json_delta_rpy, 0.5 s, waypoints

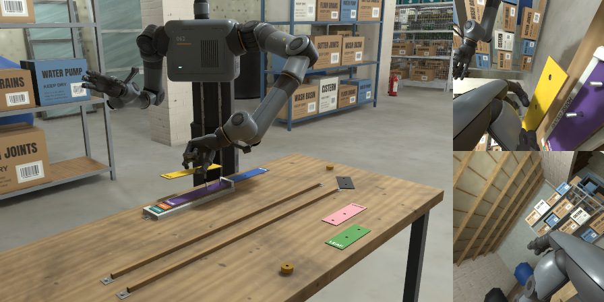R 473 -230 364, 86 51 6, 45 -81 36, 96, tips 17 -13 122, 29 106 123, 6 107 125, -18 107 121. L 571 83 97, 56 -41 -72, 51 86 -9, 26, tips 16 -17 108, 27 -76 109, 6 -45 63, -14 -42 57. Base. Camera 1753 457 525, -94 -20 -28, -20 98 -2

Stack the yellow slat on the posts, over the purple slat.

{"right": {"position": {"x": -0.5, "y": 0.5, "z": 0.3}}, "left": {"position": {"x": -0.2, "y": -5.9, "z": -13.7}, "rotation": {"roll": 0.0, "pitch": 0.1, "yaw": 0.0}, "grip": 0.12, "thumb": {"thumb_x": 4.0, "thumb_y": -15.0, "thumb_z": -4.0}, "index": {"index_x": -1.0, "index_y": 13.6, "index_z": -5.1}, "middle": {"middle_x": 0.0, "middle_y": 0.0, "middle_z": -0.1}, "ring": {"ring_x": 0.1, "ring_y": 0.0, "ring_z": 0.4}}}
